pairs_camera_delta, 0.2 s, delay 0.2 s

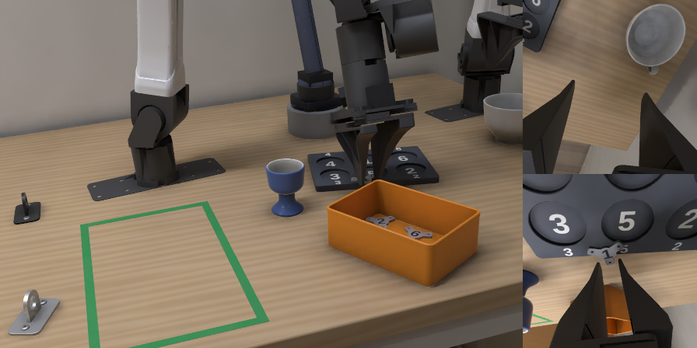R 144 2 867, 16 99 5, 97 -16 19, 20. L 345 -163 884, 7 88 46, 91 -25 33, 75. Camera 1178, -7 -92 -40

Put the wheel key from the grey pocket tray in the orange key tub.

R: position x=+1 y=+2 z=+1 rotation rx=+0.1 ry=+0.4 rz=+0.2
